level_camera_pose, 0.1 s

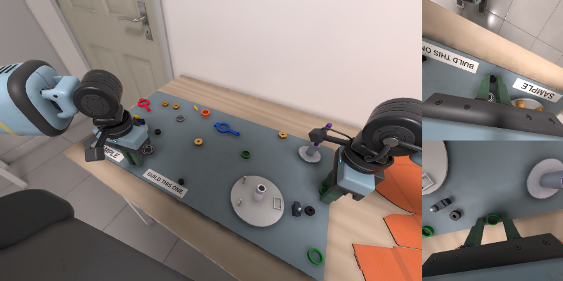R 282 385 193, -1 100 0, 50 0 87, 40. L -207 383 279, -1 100 0, -94 0 33, 13. Base. Head 22 47. Camera 409, 0 73 68, 100 0 0
R570596298499600500550500587040 L448596320499600500406500533013 B500500500 E500500

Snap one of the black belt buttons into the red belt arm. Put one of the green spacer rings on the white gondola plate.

R570596298499600500550500587021 L448596320500600500406500533006 E499500
